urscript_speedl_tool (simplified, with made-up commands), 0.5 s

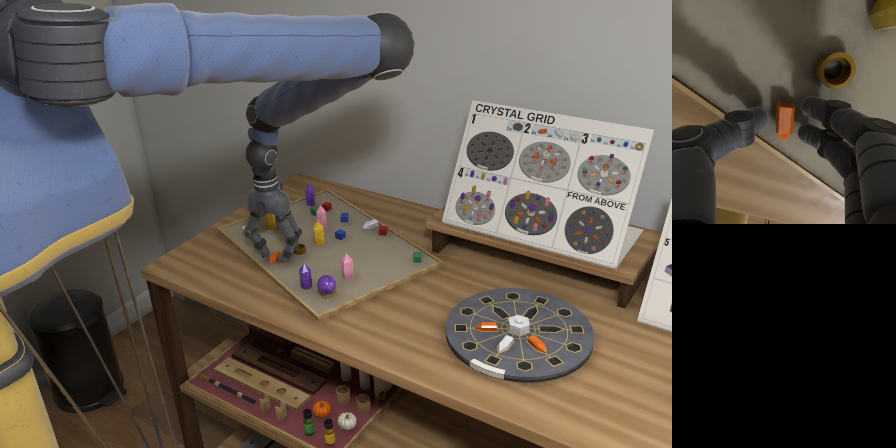R -221 946 1588, 0 100 -1, 94 0 -33, 31, tips 0 -27 176, 15 26 178, -15 26 178. Base. Camera 981, -3 48 87, 100 7 0

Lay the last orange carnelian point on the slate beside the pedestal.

speedl(in_tool([-0.001, 0.000, 0.008, 0.00, 0.00, 0.00]), a=5)
rq_move(203)
set_thumb([0.000, 0.000, 0.000])
set_index([0.000, 0.000, 0.000])
set_middle([0.000, 0.000, 0.000])
set_base([0.000, 0.000, 0.000])
